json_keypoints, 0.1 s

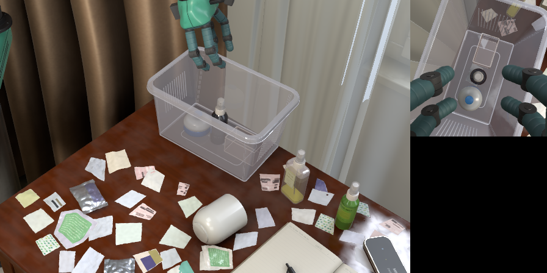R 123 651 251, 16 40 -90, 93 -37 0, 46, tips 19 -31 147, 18 31 146, -18 31 146, -18 -32 146. Camera 1154 497 1014, -71 10 -69, 9 99 5
{"arm": {"points": [103.9, 603.4, 359.8, 92.1, 663.4, 251.4, 153.8, 639.0, 251.5], "thumb": [18.7, -31.2, 146.9], "index": [18.4, 31.2, 146.4], "middle": [-18.4, 31.3, 146.1], "ring": [-18.4, -31.9, 146.2]}}

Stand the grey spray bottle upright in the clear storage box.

{"arm": {"points": [103.4, 601.4, 370.3, 91.6, 662.1, 262.2, 153.5, 637.7, 262.3], "index": [18.4, 31.8, 146.8], "middle": [-18.4, 31.5, 146.0], "ring": [-18.4, -31.7, 146.3]}}
